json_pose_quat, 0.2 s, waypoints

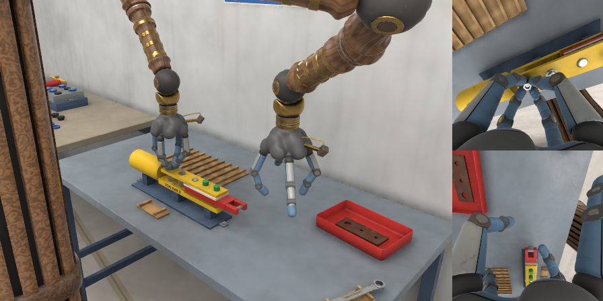R 489 -317 201, 0 1 -100, -71 70 0, 79, tips 0 -50 179, 144 0 160, 0 49 179, -144 0 160. L 473 151 136, 0 0 -100, 36 -93 0, 18, tips 0 18 178, 18 1 179, -1 -19 179, -19 -1 180. Base. Camera -339 -927 735, 65 65 -38, 71 -71 0
{"right": {"position": [0.489, -0.317, 0.201], "rotation": [0.003, -0.384, 0.923, 0.002], "gripper": 0.079, "thumb": [0.000, -0.050, 0.179], "index": [0.144, 0.000, 0.160], "middle": [0.000, 0.049, 0.179], "ring": [-0.144, 0.000, 0.160]}, "left": {"position": [0.473, 0.151, 0.136], "rotation": [0.002, -0.983, -0.184, 0.001], "gripper": 0.018, "thumb": [0.000, 0.018, 0.178], "index": [0.018, 0.001, 0.179], "middle": [-0.001, -0.019, 0.179], "ring": [-0.019, -0.001, 0.180]}, "base": [0.000, 0.000, 0.000]}

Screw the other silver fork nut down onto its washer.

{"right": {"position": [0.488, -0.316, 0.201], "rotation": [0.002, -0.385, 0.923, 0.001], "gripper": 0.080, "index": [0.147, 0.000, 0.156], "middle": [0.000, 0.050, 0.179], "ring": [-0.146, 0.000, 0.157]}, "left": {"position": [0.472, 0.153, 0.136], "rotation": [-0.001, -0.811, -0.585, -0.001], "gripper": 0.026, "thumb": [0.000, 0.023, 0.178], "index": [0.024, 0.000, 0.179], "middle": [-0.001, -0.024, 0.179], "ring": [-0.025, 0.000, 0.179]}}
